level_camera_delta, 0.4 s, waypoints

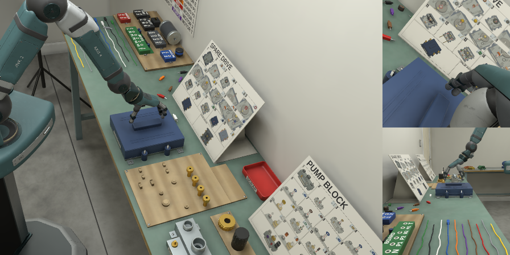R -38 1013 1154, -1 100 7, 91 -2 41, 96, tips 15 -13 123, 24 105 124, 6 106 125. Base. Camera 1109, 8 67 74, 99 -12 0

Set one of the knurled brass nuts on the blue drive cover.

R506500493500502500483t500515501i500486501m500489500 B500500500
